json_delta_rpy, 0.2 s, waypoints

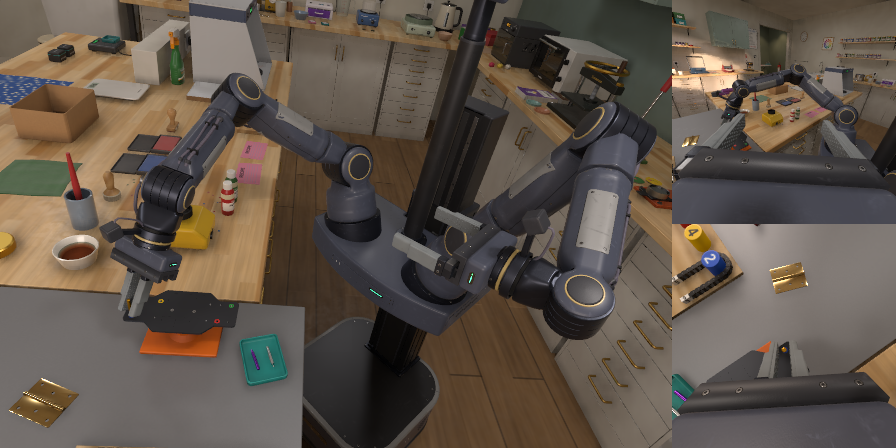R 685 -120 89, 48 15 -86, 31 -95 0, 15. L 358 215 341, 6 -100 -7, -100 -6 -3, 110. Camera 849 453 702, -62 -52 -59, -71 69 14

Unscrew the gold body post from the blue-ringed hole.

{"right": {"position": {"x": 0.5, "y": 0.4, "z": 0.9}, "rotation": {"roll": 0.1, "pitch": 0.4, "yaw": -24.4}}, "left": {"position": {"x": -0.1, "y": 0.1, "z": 0.1}, "rotation": {"roll": 0.0, "pitch": -0.1, "yaw": 0.0}}}
